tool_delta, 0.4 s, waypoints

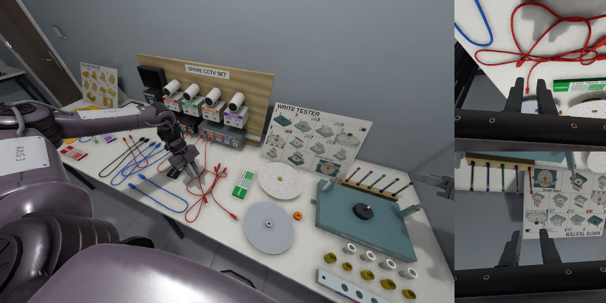R 532 343 230, 12 61 78, -99 0 16, 26. L -137 542 381, 38 87 -32, 64 0 77, 18. Base. Head 24 46. Camera 658, 0 72 69, 100 0 0

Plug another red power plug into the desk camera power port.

R500500500 L484475534524505545500 B500500500
